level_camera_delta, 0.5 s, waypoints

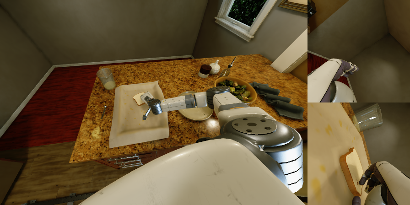R -47 632 517, 14 81 58, -77 -28 58, 14, tips 18 27 106, 17 67 108, 6 43 74, -10 40 66, -22 40 59. L -537 93 14, 13 -5 99, 99 -3 -13, 96, tips 15 12 123, 21 -106 124, 4 -106 125, -13 -107 122, -28 -104 102. Base. Head -28 52. Camera 1561, 0 79 61, 100 0 0

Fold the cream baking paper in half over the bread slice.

R548371464500500500501t500500500i500500500m500500500r500500500l501499501 B500500500 E500500
